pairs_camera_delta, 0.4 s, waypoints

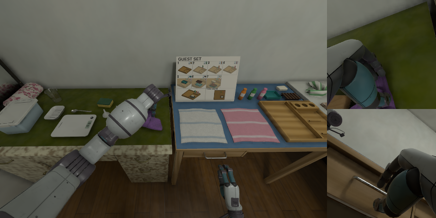R 311 335 702, -1 -53 85, 0 -85 -53, 26, tips 21 35 153, 30 81 154, 5 81 154. L -84 15 881, 3 73 68, 48 58 -65, 40, tips 21 -27 153, 30 -88 154, 6 -88 154. Base. Head 0 46. Camera 1393, 0 -70 -72

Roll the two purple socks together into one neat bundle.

R: position x=-1 y=+0 z=-1 rotation rx=+0.1 ry=+0.0 rz=+0.0 thumb thumb_x=+0 thumb_y=+1 thumb_z=+0 index index_x=+0 index_y=+1 index_z=+0 middle middle_x=+0 middle_y=+1 middle_z=+1 | L: position x=-1 y=+1 z=-2 rotation rx=+0.1 ry=+0.3 rz=+0.2 grip=+1 thumb thumb_x=+0 thumb_y=+0 thumb_z=+0 index index_x=+0 index_y=+0 index_z=+0 middle middle_x=+0 middle_y=+0 middle_z=+0 | base forward=+0 left=+0 turn_left=+0.0
